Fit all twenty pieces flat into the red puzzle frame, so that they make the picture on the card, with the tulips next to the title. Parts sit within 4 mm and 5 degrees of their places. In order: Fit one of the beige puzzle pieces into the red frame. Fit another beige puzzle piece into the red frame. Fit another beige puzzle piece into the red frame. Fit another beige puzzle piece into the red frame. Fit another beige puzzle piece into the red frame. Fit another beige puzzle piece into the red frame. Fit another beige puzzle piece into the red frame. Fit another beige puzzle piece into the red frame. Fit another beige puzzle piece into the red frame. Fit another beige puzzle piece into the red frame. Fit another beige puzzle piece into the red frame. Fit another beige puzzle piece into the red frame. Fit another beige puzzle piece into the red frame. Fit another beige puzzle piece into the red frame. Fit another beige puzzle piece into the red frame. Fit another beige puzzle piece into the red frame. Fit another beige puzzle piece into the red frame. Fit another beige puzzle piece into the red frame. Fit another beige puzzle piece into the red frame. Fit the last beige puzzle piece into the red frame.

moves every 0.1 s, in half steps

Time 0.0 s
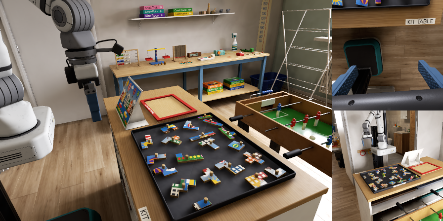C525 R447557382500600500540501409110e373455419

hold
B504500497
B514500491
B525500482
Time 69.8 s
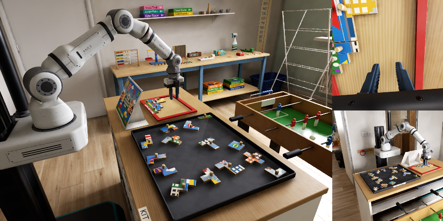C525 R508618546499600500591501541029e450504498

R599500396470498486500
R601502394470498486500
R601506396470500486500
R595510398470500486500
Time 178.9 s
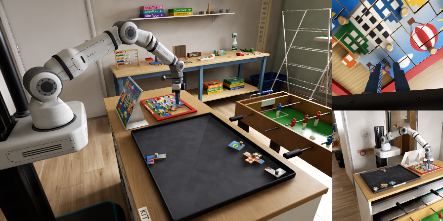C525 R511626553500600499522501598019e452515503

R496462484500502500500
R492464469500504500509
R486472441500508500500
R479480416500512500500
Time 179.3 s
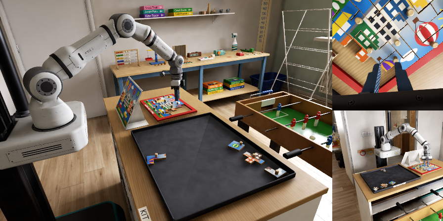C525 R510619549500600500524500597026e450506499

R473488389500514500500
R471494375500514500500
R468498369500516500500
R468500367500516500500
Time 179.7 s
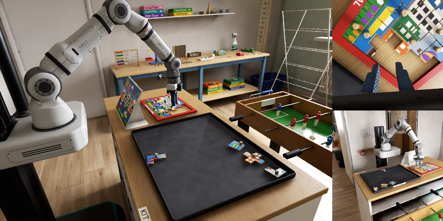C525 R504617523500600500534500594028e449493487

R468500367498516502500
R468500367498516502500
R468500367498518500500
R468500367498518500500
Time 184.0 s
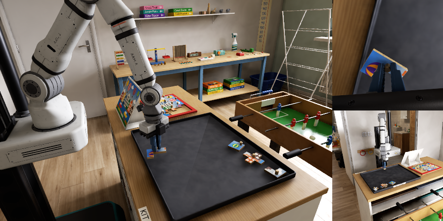C525 R482620426500600500572501569010e446476432

R512464541500528500500
R518476560502540500500
R524488575502552500500
R526496585502560500500
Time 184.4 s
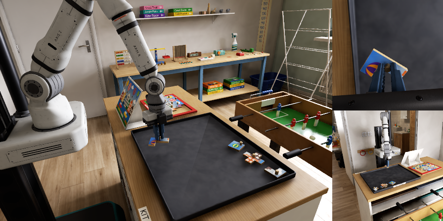C525 R486616439500600500590500545010e444474439

R526500591500564500500
R527500593500566500500
R528500591502566500500
R528498591502566500500
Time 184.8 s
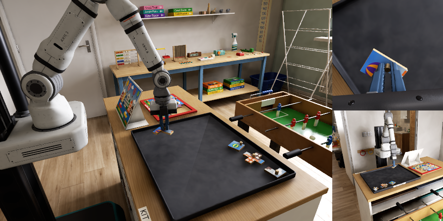C525 R492616458499600500600501500010e446476450

R528500591502566500500
R528500591502566500500
R528500591502566500500
R526498591500566500500
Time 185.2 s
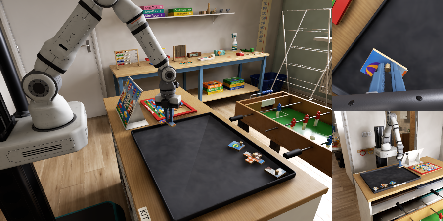C525 R497616476499600500590501456010e447479460

R526498591500566500500
R526500591500566500500
R528500591502566500500
R528500591502564498500
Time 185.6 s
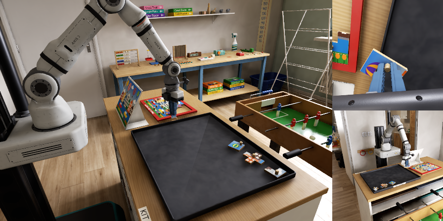C525 R502616492499600499565500424010e449484470

R526498591502564498500
R526500591500566500500
R528498591500566500500
R528500591502566500500
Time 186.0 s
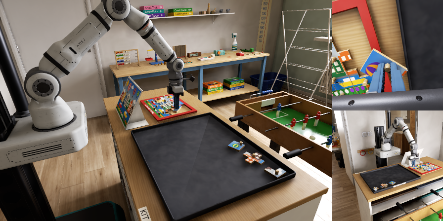C525 R507616511499600499525499403010e450490480

R528502591502566500500
R526506589502566500500
R526510587500562500500
R525514581502558500500
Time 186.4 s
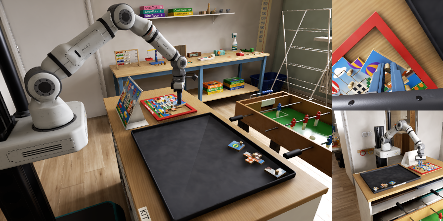C525 R513617531499600499475499403010e452499489

R521514570502550500500
R517514552502538500500
R508512531500524500500
R504508516500512500500
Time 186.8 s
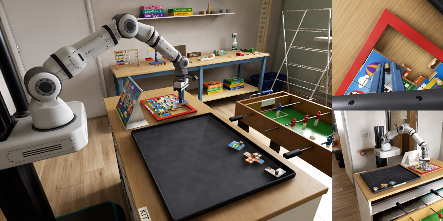C525 R516620541499600499452499412010e454508495

hold
R500500502
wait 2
R500502500
R496506499
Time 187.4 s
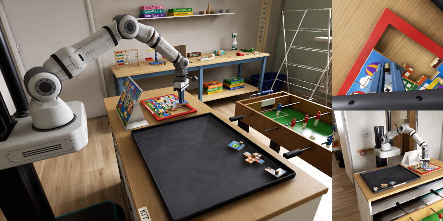C525 R516621541499600500452499412010e454509496

R496510499
R496510501
R498510500
R500512500
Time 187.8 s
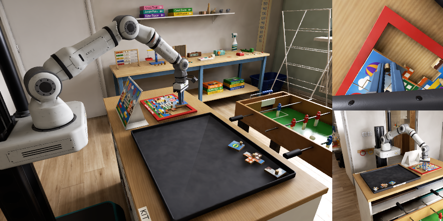C525 R515623541499600500452499412010e455510496

R500512498
R500512500
R500510500
R500508500
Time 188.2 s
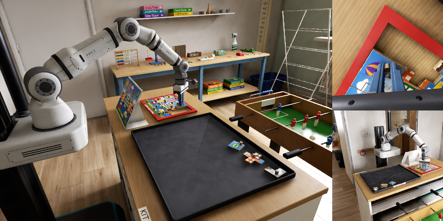C525 R515625541499600500452499412010e455512497

R500506500
R500506500
R500506500
R498506500
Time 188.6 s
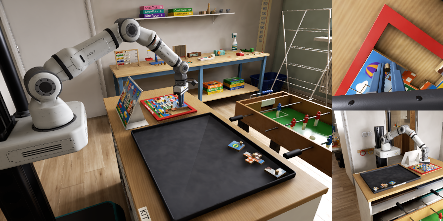C525 R515627541499600500452499412010e456513497

R498506502
R498508502
R500506500
hold
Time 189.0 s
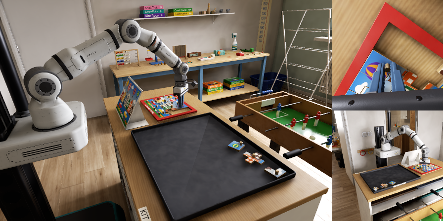C525 R515628541499600500452499412010e456514497

hold
hold
R500500500500500500510
R500500500500500500509
hold
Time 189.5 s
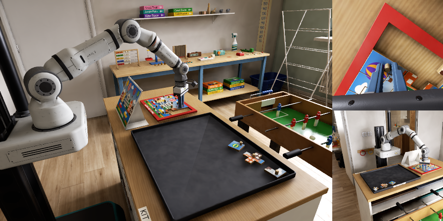C525 R515628541499600500452499412019e456514497

hold
R500498500
R500492500
R500482500
R498472500
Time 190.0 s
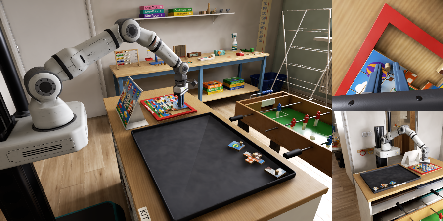C525 R515627541499600500452499412019e456513497

R501464494
R508462483
R519466463500502498509
R532474439497502496500
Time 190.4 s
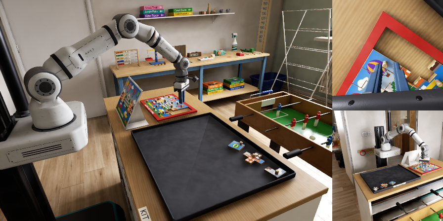C525 R517620538499600500452499413019e455508494

R545482415497504496500
R555490396497504494500
R563496385497506494500
R563500381495506495500
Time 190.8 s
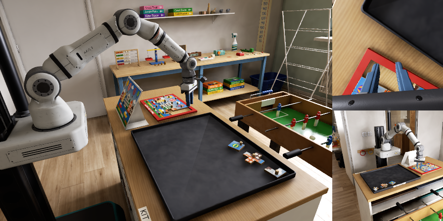C525 R528617519503600498449500414028e459505484

R564500378495506495500
R564500378495506493500
R564500378495506493500
R563500381495506493500
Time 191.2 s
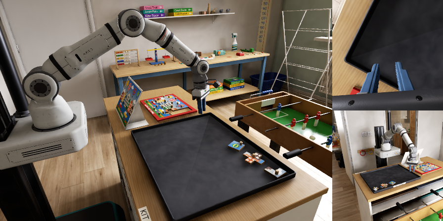C525 R541618494507600495445500416028e465506472

R563498381495506495500
R563498381495506495500
R564500378495504493500
R565504380495504493500
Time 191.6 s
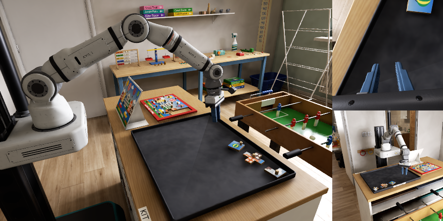C525 R554618470510599492442500418028e471510460

R563506381495506493500
R561510385495506495500
R555514396495506495500
R545516415495504495500
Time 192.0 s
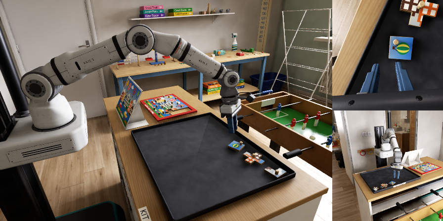C525 R566619450513599489440500420028e476519448

R530514439
R518510465
R508506485
R503502496500502498500
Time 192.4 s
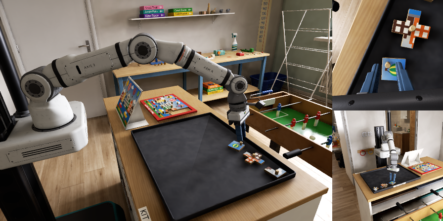C525 R572622439515598488439499421028e478525444

hold
hold
R498508502
R498518502
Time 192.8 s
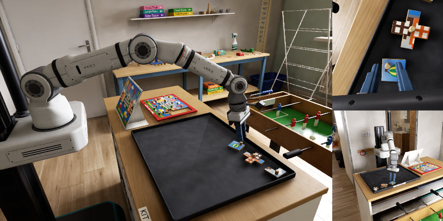C525 R572623439516598487438500422028e478525444

R498526502
R498526500500502500500
R498520500
R500514500
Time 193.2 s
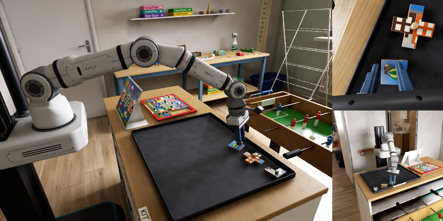C525 R571628439515598487437500422028e479528444

R500508500
hold
hold
R500498500500500500472
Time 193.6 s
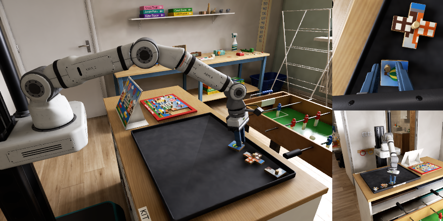C525 R571629439515598487437500422028e479529444

hold
hold
hold
hold
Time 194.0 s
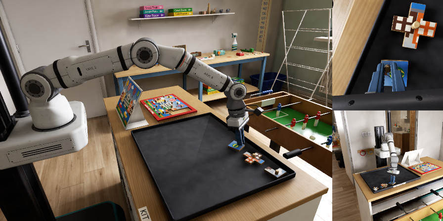C525 R571629439515598487437500422011e479529444

hold
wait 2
R500490500
R500482500
R500468500
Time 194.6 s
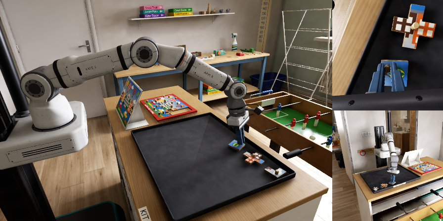C525 R571627439516598487437500422010e479528444

R496460503500498500500
R493454511500490500500
R487454522500480500500
R476464544500464500500
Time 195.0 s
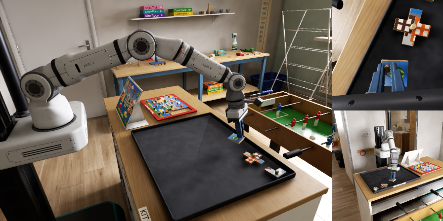C525 R570619441517598488443500418010e476521445

R464474565500448500500
R453486585500432502500
R448494594500422502500
R447500600500418500500
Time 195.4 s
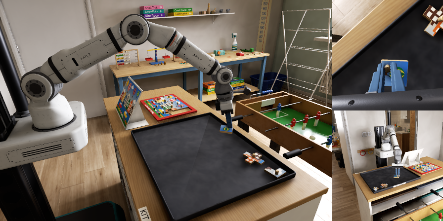C525 R561615456520598496483500401010e471508451

R445500602500418500500
R445498602500418500500
R445500600500416502500
R445500600500416502500
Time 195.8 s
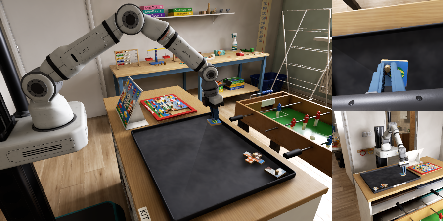C525 R550615477519598508540500408010e466501458

R445500600500416502500
R445498602502416500500
R445500600502416500500
R445500600502416500500
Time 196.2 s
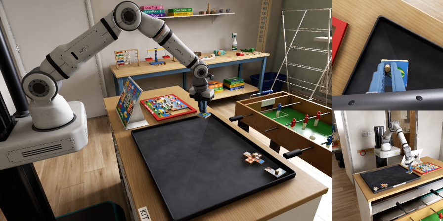C525 R539615497511598517584500446010e463499466

R445500600500418500500
R445502600500418502500
R445506600500418502500
R449512598500418502500
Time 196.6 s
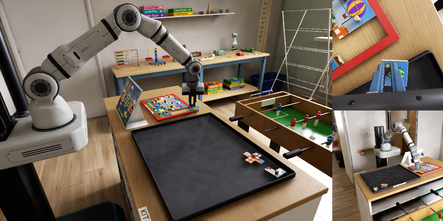C525 R528616517499598521600501501010e461501476

R450514591500424500500
R458514574502438500500
R469514557502452500500
R482512535500470500500
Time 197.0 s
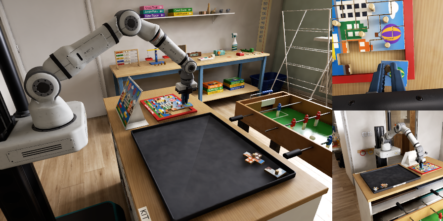C525 R519619533490598518589501545010e459506485

R490508517500486500500
R497502506
hold
R500500500500500500500
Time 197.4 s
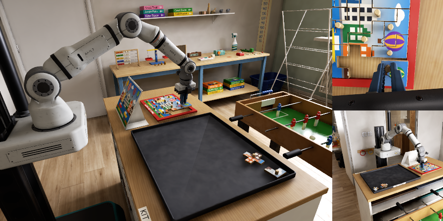C525 R518620535489598518586501550010e459508487

hold
hold
R502502498
R502506498
R502510500500500498500
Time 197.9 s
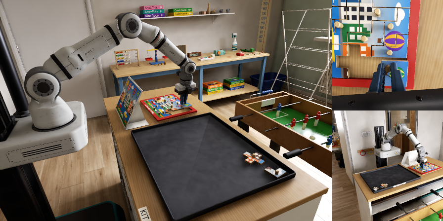C525 R518620535489598518586501550010e459508487

R502512500
R500512500
R500512500
R500510500
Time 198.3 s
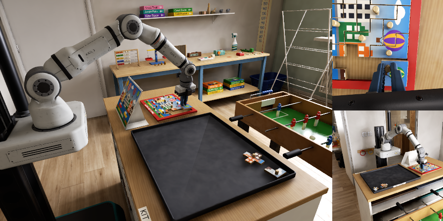C525 R518623535489598518586500550010e460509488

R500510500
R500510500
R500510500
R500508500
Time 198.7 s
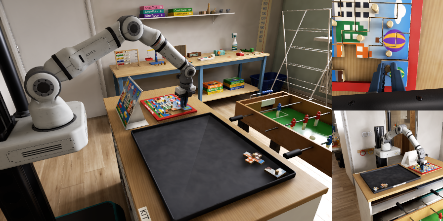C525 R518625535489598518586500550010e460511488

R500506500
R500506498
R500506500
R500506500
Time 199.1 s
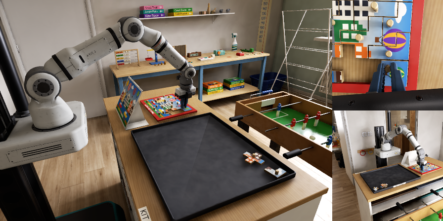C525 R518627535489598518586500550010e461512488

R500506502
R500506500
hold
R500500500
